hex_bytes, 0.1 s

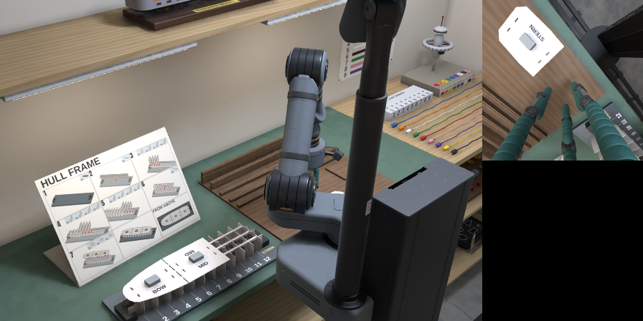R 190 1041 1461, 0 100 0, 66 0 -75, 48. Base. Camera 1125, 0 53 85, 100 -1 0

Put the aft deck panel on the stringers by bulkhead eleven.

92380581E800800800A0B800800800
